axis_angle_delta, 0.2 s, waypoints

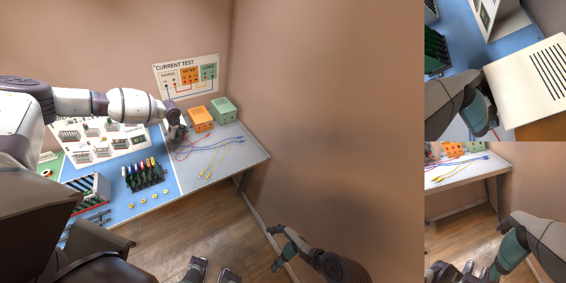R 231 -201 -21, -35 45 -82, 93 4 -37, 119, tips 21 -14 152, 30 130 154, 6 130 154. L 644 397 50, 54 -35 -77, 59 -49 64, 0, tips 20 -44 133, 27 -67 137, 9 -56 79. Base. Head 19 49. Camera 101 23 722, 62 21 -76, 32 -95 0

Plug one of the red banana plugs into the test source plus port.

right position: 0.0 0.1 0.0; rotation: -0.41 0.91 0.04 0.1; thumb: 0.0 0.0 0.0; index: 0.0 0.0 0.0; middle: 0.0 0.0 0.0
left position: -0.3 -0.2 0.0; rotation: -0.57 0.72 -0.39 0.3; gripper: 0.0; thumb: 0.5 -1.0 -0.5; index: 0.3 1.3 -0.8; middle: 0.0 0.0 0.0
base: 0.0 0.0 0.0
